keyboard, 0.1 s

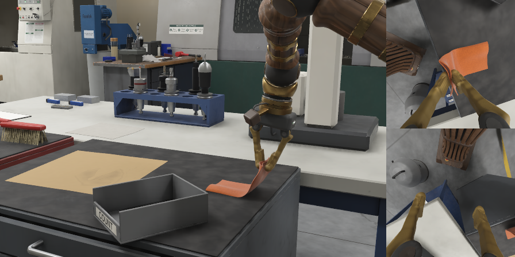R 529 219 991, 0 100 0, -95 0 -32, 100. L 159 296 970, -12 99 6, -88 -14 46, 2. Camera 1250, 0 22 98, 100 0 0

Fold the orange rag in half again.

L> a6 r2 w3 k2 l3 x2
